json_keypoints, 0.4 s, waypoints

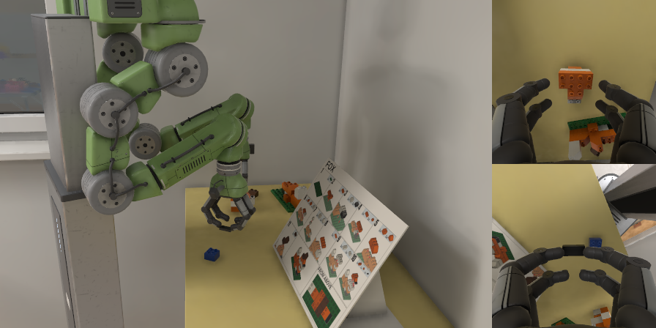R 209 -200 115, 0 0 -100, -61 80 0, 25, tips 19 -21 131, 18 21 131, -18 15 129, -18 -15 129. L 400 87 99, 0 0 -100, 49 87 0, 74, tips 18 45 146, 18 -45 147, -18 -45 147, -18 45 147. Base. Camera -289 -1140 654, 48 82 -33, 87 -50 1
{"right": {"points": [208.5, -200.1, 235.2, 222.7, -217.7, 115.3, 195.3, -181.8, 115.2], "thumb": [18.5, -20.6, 131.5], "index": [18.4, 20.6, 130.9], "middle": [-18.4, 15.0, 129.0], "ring": [-18.4, -15.3, 129.0]}, "left": {"points": [399.4, 87.5, 218.9, 422.7, 128.1, 98.7, 376.5, 46.0, 99.0], "thumb": [18.1, 45.2, 146.2], "index": [18.4, -45.1, 146.6], "middle": [-18.4, -44.6, 146.6], "ring": [-18.4, 44.7, 146.6]}, "base": [0.0, 0.0, 0.000]}

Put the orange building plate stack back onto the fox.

{"right": {"points": [208.3, -200.2, 235.3, 217.9, -211.8, 115.3, 199.6, -187.8, 115.3], "thumb": [18.5, -16.9, 129.7], "index": [18.4, 14.3, 128.3], "middle": [-18.4, 15.5, 129.8], "ring": [-18.4, -15.8, 129.8]}, "left": {"points": [401.3, 89.3, 194.3, 424.0, 130.8, 74.2, 376.9, 48.3, 74.4], "thumb": [18.1, 43.7, 146.2], "index": [18.4, -43.7, 146.6], "middle": [-18.4, -43.3, 146.6], "ring": [-18.4, 43.4, 146.6]}, "base": [-0.1, -0.1, 0.000]}
